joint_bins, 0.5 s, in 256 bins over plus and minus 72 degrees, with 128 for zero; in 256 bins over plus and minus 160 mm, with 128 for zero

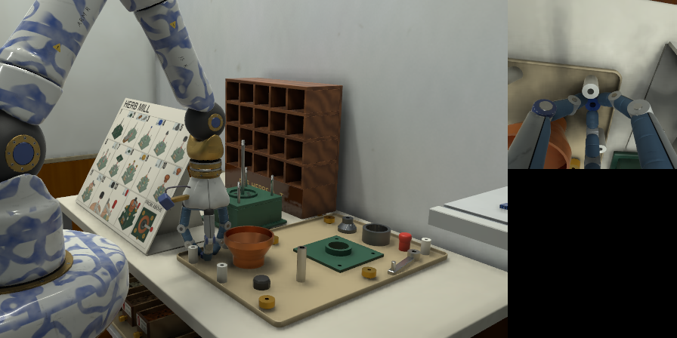R joints -21 28 -11 127 11 26 -67, 411 69 839, 0 0 -100, 38 92 -1, 18, tips 0 -16 147, 15 8 147, -15 9 147. Torso joints 526. Base. Camera -52 -717 1219, 57 79 -23, 81 -59 1

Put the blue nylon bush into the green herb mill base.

126 118 124 113 120 153 130 4 128 129 128 127 128 128 129 128 128 128 128 128 128
